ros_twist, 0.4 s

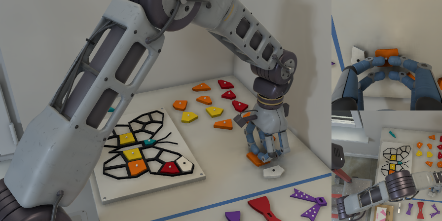R 870 214 811, 0 0 -100, -8 100 0, 6, tips 18 -10 130, 18 11 131, -18 11 131, -18 -11 131. Base. Camera 411 -519 1468, 23 82 -52, 95 -30 -5

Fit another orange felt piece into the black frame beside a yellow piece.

twist: {linear: {x: -0.001, y: 0.000, z: -0.005}, angular: {x: 0.00, y: 0.00, z: 0.00}}
gripper: {position: 0.000}
thumb: {thumb_x: 0.000, thumb_y: 0.004, thumb_z: -0.003}
index: {index_x: 0.000, index_y: -0.010, index_z: -0.004}
middle: {middle_x: 0.000, middle_y: -0.010, middle_z: -0.004}
ring: {ring_x: 0.000, ring_y: 0.011, ring_z: -0.004}
cmd_vel: {linear: {x: 0.000, y: 0.000}, angular: {z: 0.000}}
